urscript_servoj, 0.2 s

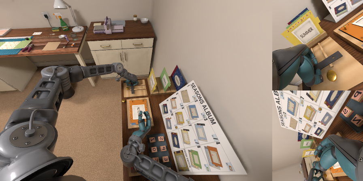R joints 56 2 -110 104 -26 -84 -128, 401 201 123, 61 76 23, 66 -33 -67, 21, tips 14 29 124, 24 64 125, 6 65 125, -10 40 66. L joints 50 69 -72 73 113 -40 -52, 554 478 -11, -1 0 -100, -80 60 1, 9, tips 17 -29 107, 18 -62 108, 6 -44 74, -10 -40 66. Torso joints 436. Base. Head 48 55. Camera 209 54 686, 39 43 -82, 74 -67 0
servoj([0.9793, 0.0435, -1.9172, 1.8104, -0.4605, -1.4692, -2.2306]) # right
rq_move(200) # right
set_thumb([0.014, 0.029, 0.124]) # right
set_index([0.024, 0.064, 0.125]) # right
set_middle([0.006, 0.065, 0.125]) # right
set_ring([-0.010, 0.040, 0.066]) # right
servoj([0.8770, 1.2081, -1.2523, 1.2807, 1.9743, -0.7028, -0.9156]) # left
rq_move(232) # left
set_thumb([0.017, -0.029, 0.107]) # left
set_index([0.018, -0.062, 0.108]) # left
set_middle([0.006, -0.044, 0.074]) # left
set_ring([-0.010, -0.040, 0.066]) # left
set_torso([0.436])
set_base([0.000, 0.000, 0.0000])
set_head([0.8316, 0.9531])

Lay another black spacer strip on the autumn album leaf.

set_thumb([0.015, 0.029, 0.124]) # right
rq_move(255) # left
set_thumb([0.017, -0.033, 0.104]) # left
set_index([0.019, -0.056, 0.105]) # left
set_middle([0.006, -0.044, 0.071]) # left
set_ring([-0.010, -0.040, 0.063]) # left
set_base([0.000, 0.000, 0.0003])
